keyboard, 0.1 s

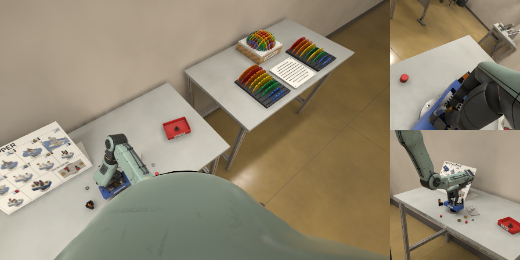R -393 908 266, -3 100 4, -64 1 -76, 2, tips 19 41 149, 22 70 151, 8 54 76, -14 51 67. Base. Camera 988, 0 85 53, 100 0 0

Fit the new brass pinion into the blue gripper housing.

> q1 x2 thumb -1 -4 1 index -1 5 2
